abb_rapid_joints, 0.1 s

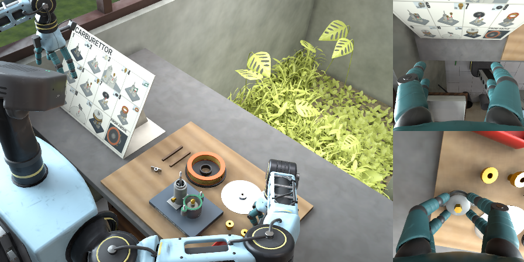R joints 97 49 -114 84 97 -72 -73, 530 -291 33, 0 0 -100, -28 96 0, 29, tips 19 -23 131, 19 22 131, -19 22 131, -19 -24 131. L joints 11 106 8 106 -69 104 -72, 371 432 275, 0 0 -100, 0 -100 0, 112, tips 19 66 131, 19 -66 131, -19 -66 131, -19 66 131. Torso joints 641. Base. Camera -143 -593 1054, 55 48 -69, 69 -73 4
T_ROB_R: MoveAbsJ [97.3,49.3,-113.8,84.3,96.8,-72.1,-73.2], vmax, fine, tool0;
T_ROB_R: g_MoveTo 29.1;
T_ROB_R: Set_thumb [18.7,-23.2,131.1];
T_ROB_R: Set_index [18.6,22.1,131.0];
T_ROB_R: Set_middle [-18.6,22.2,131.1];
T_ROB_R: Set_ring [-18.6,-23.6,130.9];
T_ROB_L: MoveAbsJ [11.0,106.1,8.5,106.0,-68.7,103.9,-71.7], vmax, fine, tool0;
T_ROB_L: g_MoveTo 111.7;
T_ROB_L: Set_thumb [18.6,66.1,131.0];
T_ROB_L: Set_index [18.6,-66.1,131.0];
T_ROB_L: Set_middle [-18.6,-66.1,131.0];
T_ROB_L: Set_ring [-18.6,66.1,131.0];
Set_torso [640.8];
Set_base [0.0,0.0,0.0];

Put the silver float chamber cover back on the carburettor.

T_ROB_R: g_MoveTo 11.3;
T_ROB_R: Set_thumb [18.9,-16.9,128.5];
T_ROB_R: Set_index [18.6,10.6,127.5];
T_ROB_R: Set_middle [-18.6,11.8,127.4];
T_ROB_R: Set_ring [-18.6,-12.1,127.5];
Set_base [0.0,-0.1,0.0];
